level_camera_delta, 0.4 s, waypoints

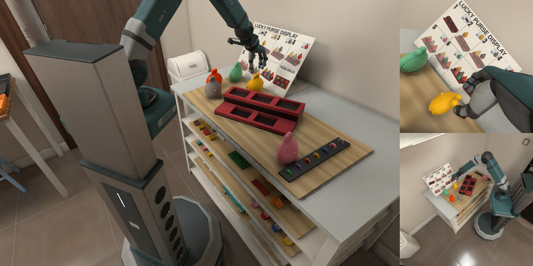R 234 487 1059, 1 100 -1, 77 0 64, 47, tips 15 16 124, 21 78 125, 4 78 125. Base. Camera 1440, -6 63 77, 100 9 0

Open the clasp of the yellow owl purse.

R497530498500500500499t500500500i500501500m500500500
